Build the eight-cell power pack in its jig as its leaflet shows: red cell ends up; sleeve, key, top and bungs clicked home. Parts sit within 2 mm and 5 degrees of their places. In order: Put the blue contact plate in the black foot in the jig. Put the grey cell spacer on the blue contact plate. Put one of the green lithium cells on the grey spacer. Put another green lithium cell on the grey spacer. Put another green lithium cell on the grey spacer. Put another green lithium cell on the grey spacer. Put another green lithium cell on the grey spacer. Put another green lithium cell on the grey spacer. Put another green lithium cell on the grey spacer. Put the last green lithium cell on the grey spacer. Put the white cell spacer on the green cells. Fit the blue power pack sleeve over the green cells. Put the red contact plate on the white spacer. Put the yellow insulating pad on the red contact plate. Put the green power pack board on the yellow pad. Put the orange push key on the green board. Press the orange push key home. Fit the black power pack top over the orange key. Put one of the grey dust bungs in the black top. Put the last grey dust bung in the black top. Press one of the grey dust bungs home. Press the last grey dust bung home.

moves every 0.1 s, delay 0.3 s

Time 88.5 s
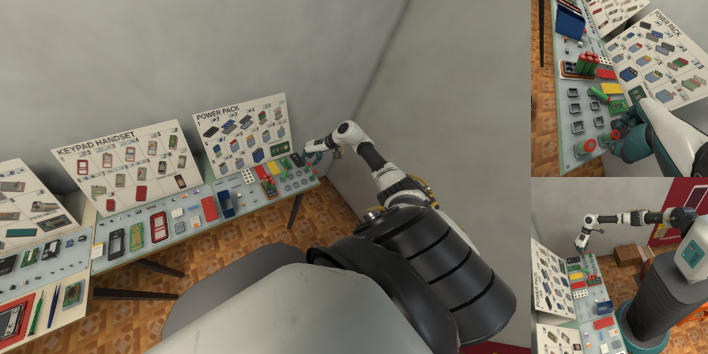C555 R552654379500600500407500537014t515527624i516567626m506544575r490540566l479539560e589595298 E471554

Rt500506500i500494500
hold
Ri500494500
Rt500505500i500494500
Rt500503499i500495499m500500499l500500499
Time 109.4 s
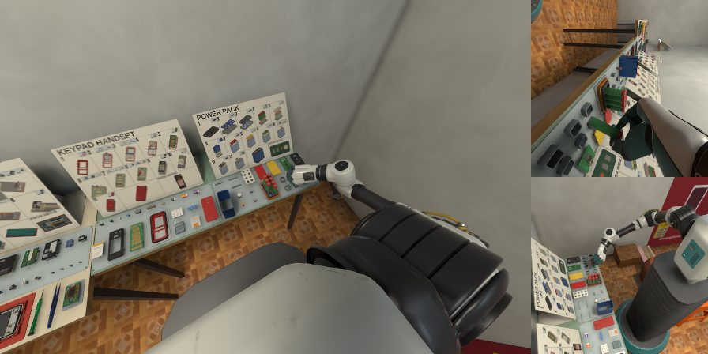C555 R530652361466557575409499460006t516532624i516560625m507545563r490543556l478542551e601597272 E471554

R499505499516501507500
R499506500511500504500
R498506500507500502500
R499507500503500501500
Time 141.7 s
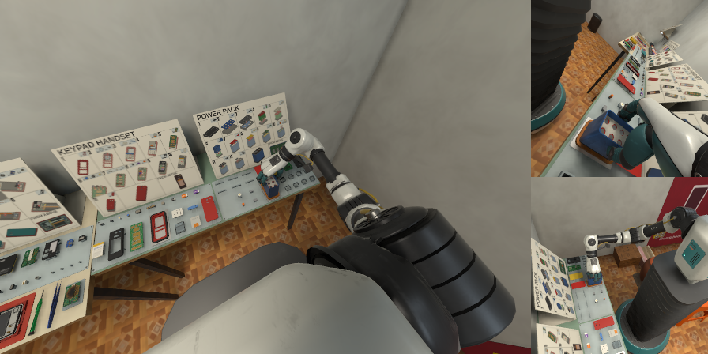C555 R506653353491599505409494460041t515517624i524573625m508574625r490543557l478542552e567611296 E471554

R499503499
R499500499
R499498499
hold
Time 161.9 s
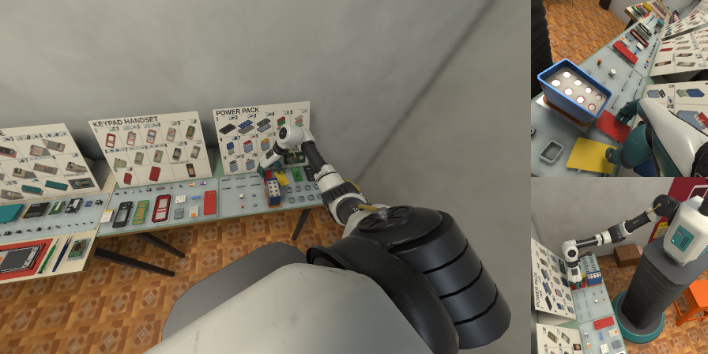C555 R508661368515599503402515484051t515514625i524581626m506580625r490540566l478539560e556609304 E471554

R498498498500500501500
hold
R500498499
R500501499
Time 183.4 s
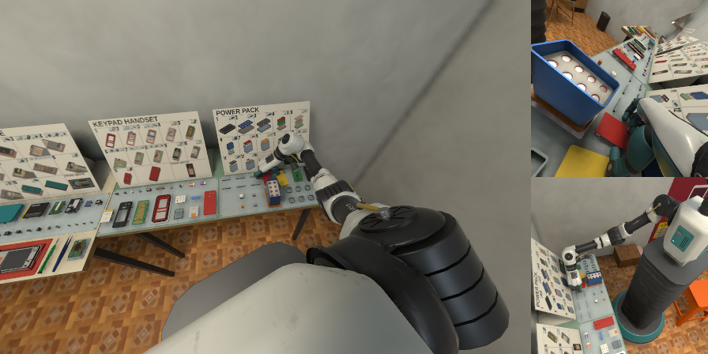C555 R504671368500600500402500478032t516514608i516579609m506544574r490540566l479539560e552609306 E471554

hold
Rt501504498i501495499
Rt501505498
hold
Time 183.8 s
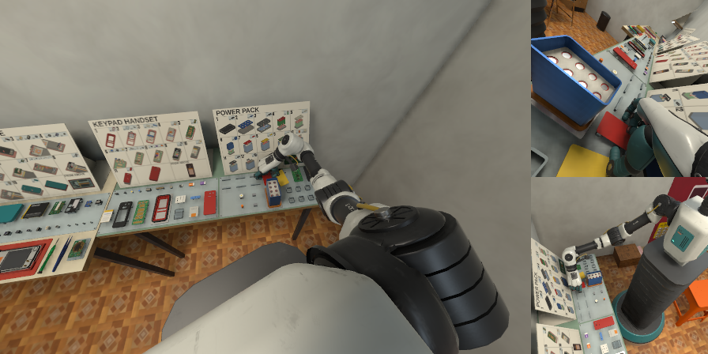C555 R504672369500600500402500478032t516514608i516579609m506544574r490540566l479539560e552609306 E471554

Rt500505500i500495500
Rt500504500i500495500
Rt500501500i500499499
Rt500501499i500498498m500500499r500500499l500500499
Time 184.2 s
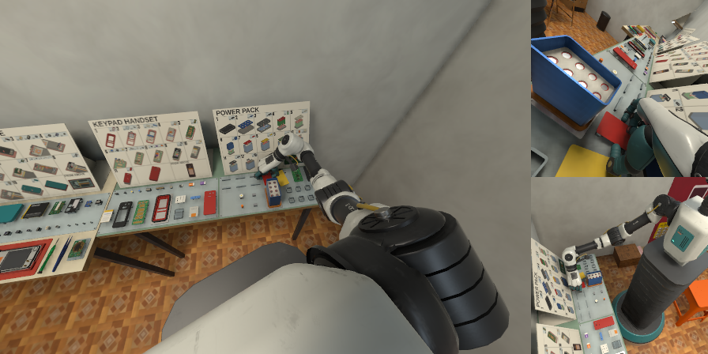C555 R504671369500600500402500478026t516518606i517575608m506544574r490540566l479539560e552609306 E471554

Rt500502499i500497498m500500497r500500497l501500497
R500498499
R500496498m500500497r500500497
R500494498t500502500i500497500m500500497r500500497l500500498
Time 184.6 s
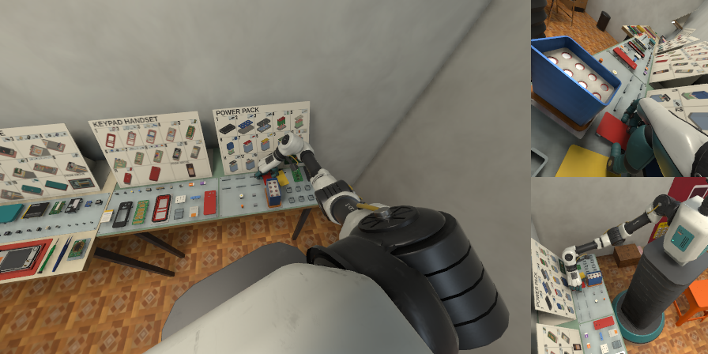C555 R504671369500600500402500478024t516519607i516573607m506544574r490540566l479539560e552609306 E471554

Rt500503500i500497500m500500497l500500498
Rm500500497r500501497l500501498
hold
hold
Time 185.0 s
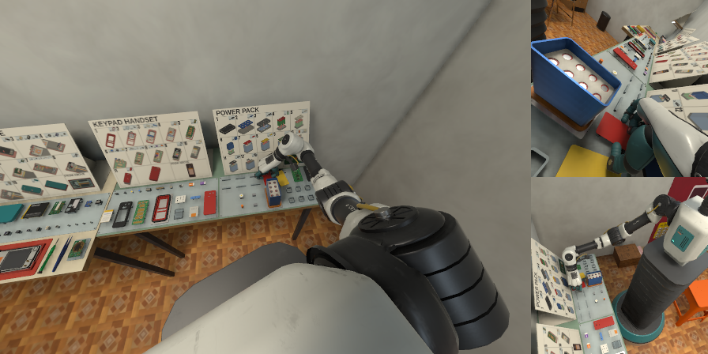C555 R504671368500600500402500478023t516520606i517572607m506544570r490540563l479539557e552609306 E471554

Rm500500498r499501499l500501499
R499497499
R499495499
R499493499
R500489499
R500485498
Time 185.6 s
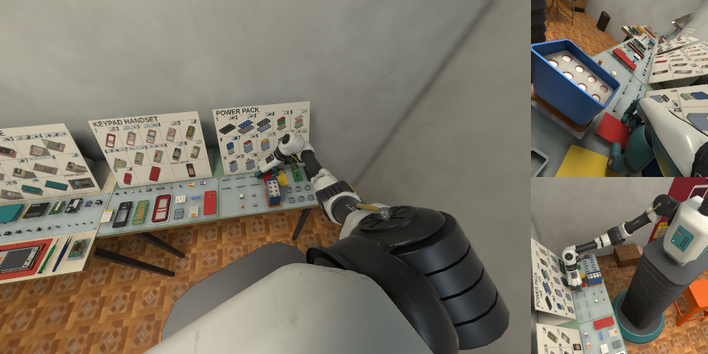C555 R504670368500600500402500478023t516520607i517572608m506544566r490541559l479540554e552609306 E471554

R500477499
R500469499
R500460499
R500457497
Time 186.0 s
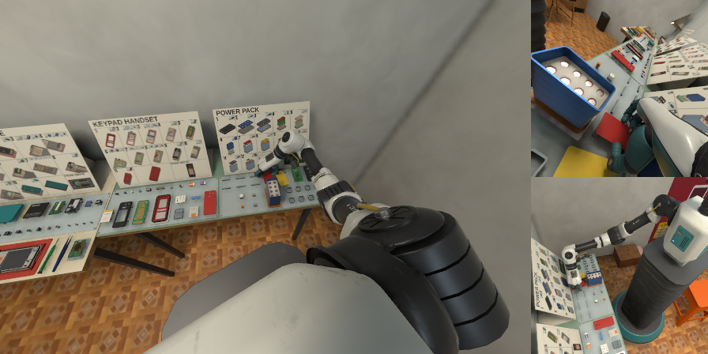C555 R504667368500600500402500478023t516520607i517572608m506544566r490541559l478541554e553609306 E471554

R502463487499501500500
R505472476499502500500
R508485464499503500500
R509492459500504500500
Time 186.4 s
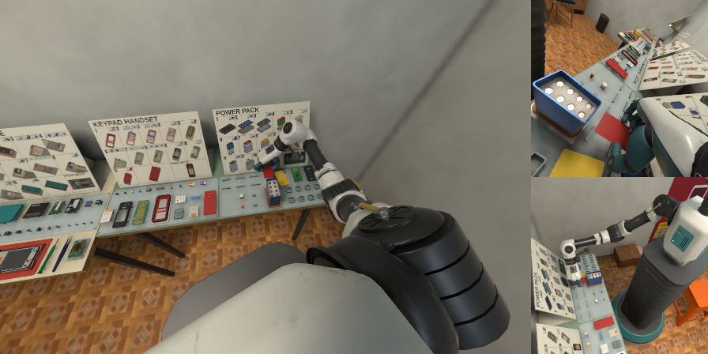C555 R504654368500600501402500478023t516520607i517572608m506544566r490541559l478541554e557608306 E471554

R509498456499504500500
R509499458499504500500
R507501466
R504502476
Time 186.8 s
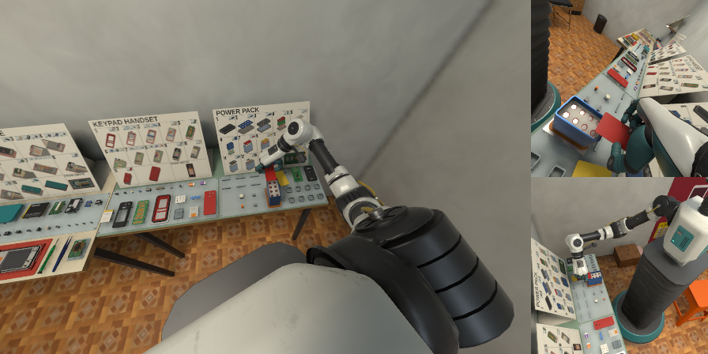C555 R507646357500600500402500482023t516520607i517572608m506544566r490541559l478541554e568609299 E471554

R501502488500501500500
R500500495
hold
hold
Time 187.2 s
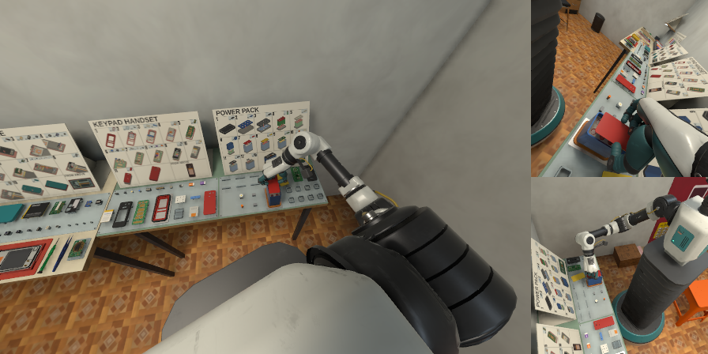C555 R509647344500600500401500485023t516520607i517572608m506544566r490541559l478541554e578609290 E471554

hold
hold
hold
R498499500
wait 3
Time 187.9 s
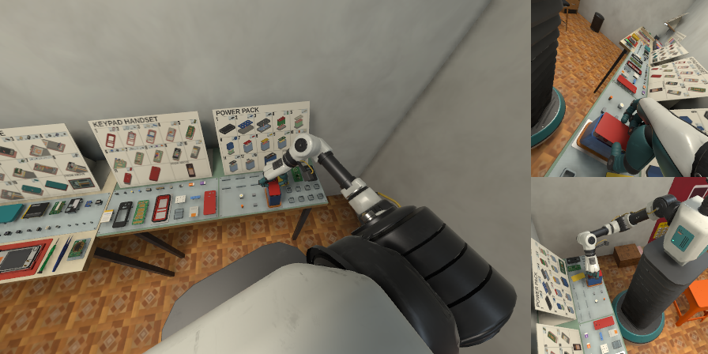C555 R510647343500600500401500486023t516520607i517572608m506544566r490541559l478541554e580609289 E471554

R500502500495497499500
R500505501491494499500
R499506501492494500500
R499505500
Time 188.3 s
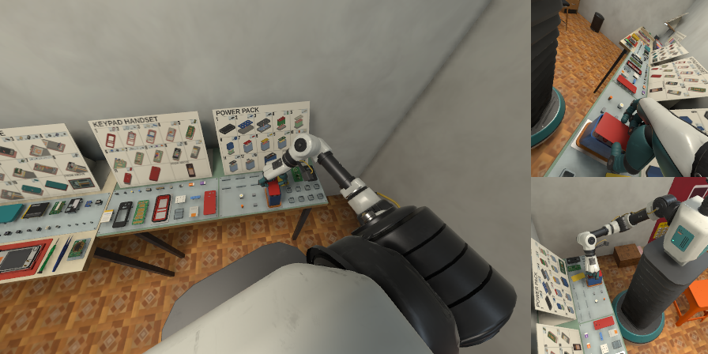C555 R509647343500600500401500486023t516520607i517572608m506544566r490541559l478541554e579609289 E471554

R499503499
hold
hold
R500499499500501499500
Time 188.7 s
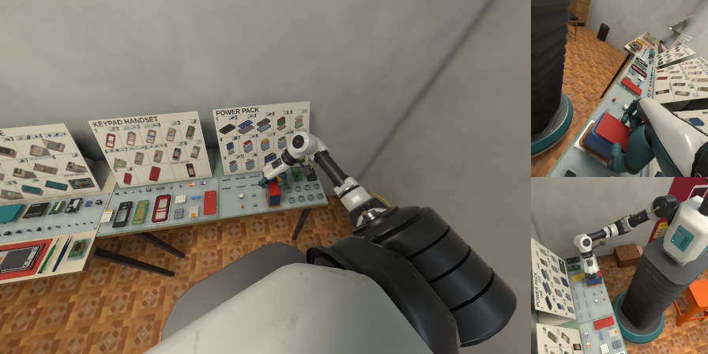C555 R510650343501600491402499480023t516520607i517572608m506544566r490541559l478541554e574611292 E471554

hold
hold
R500499499501501500500
hold
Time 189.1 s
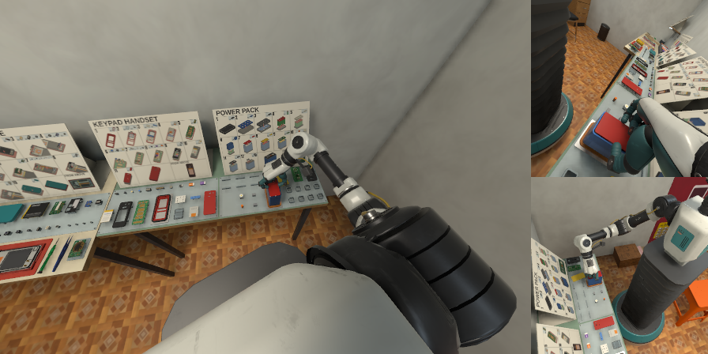C555 R510650343501600491402499480023t516520607i517572608m506544566r490541559l478541554e574611292 E471554

hold
hold
Rt500501499i500499500
Rt501500500i500499500
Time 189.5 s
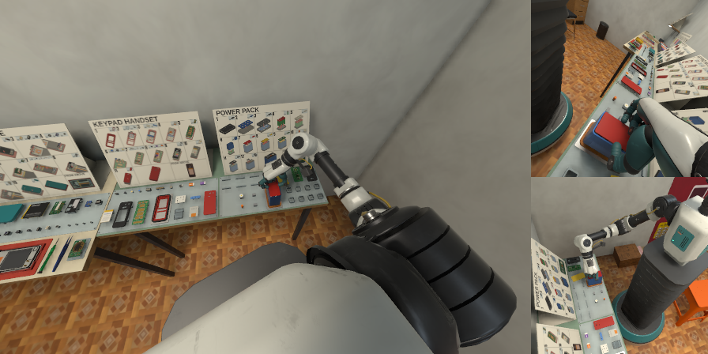C555 R510650343501600491402500482023t516521607i517572608m506544566r490541559l478541554e574611291 E471554

Rt500498500i500502500
Rt498496501i499505500
R499497499t497495501
R499495499t498496501
R499491500t499497500
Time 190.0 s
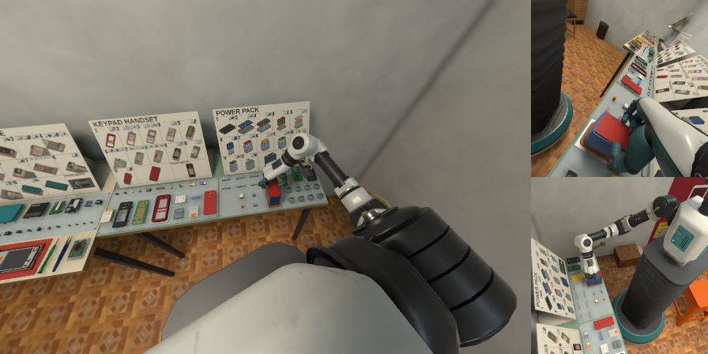C555 R510650343501600491402500481023t516520607i517572608m506544566r490541559l478541554e574611291 E471554

R500488500t502499500i500501500m500500503r500500502l500500502
R499490499m500500506r500499504l501498503
Rt501501500m500500506r500499505
R499498499m500500505r500499504l501499503
